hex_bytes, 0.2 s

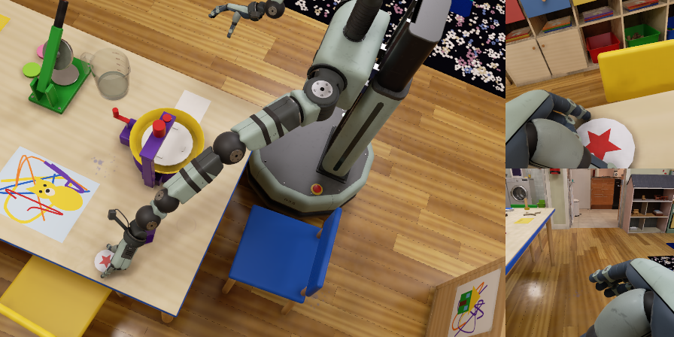R 95 1436 1207, -61 65 -46, -66 -9 74, 81, tips 13 -10 103, 18 89 104, 3 90 105, -11 90 102. L -207 1510 373, -57 82 3, 6 0 100, 52, tips 13 5 104, 13 -83 106, 5 -36 62, -9 -34 56. Camera 2059, 13 90 41, 99 -14 0

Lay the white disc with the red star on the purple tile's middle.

7FD8017FC8008008000008008008008008008008008008008008008007F67F880380080080071F8017AB81980388080A8008007F28008007F2
